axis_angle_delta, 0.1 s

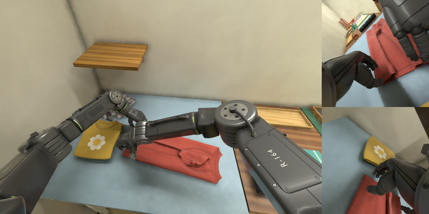R 433 192 44, 0 1 -100, 30 95 1, 32, tips 13 17 104, 17 62 105, 4 61 105, -11 62 103, -24 64 92. L 560 166 44, 0 0 -100, 6 100 0, 32, tips 12 -17 104, 17 -62 105, 3 -62 105, -11 -62 102, -23 -63 91. Base. Camera 135 9 647, 69 6 -72, 9 -100 0

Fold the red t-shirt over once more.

right position: 0.0 0.0 -0.7; gripper: 3.2; thumb: 0.0 0.0 0.0; index: 0.0 0.0 0.0; middle: 0.0 0.0 0.0; ring: 0.0 0.0 0.0; little: 0.0 0.0 0.0
left position: 0.0 0.0 -0.6; gripper: 3.2; thumb: 0.0 0.0 0.0; middle: 0.0 0.0 0.0; ring: 0.0 0.0 0.0; little: 0.0 0.0 0.0
base: 0.0 0.0 0.0
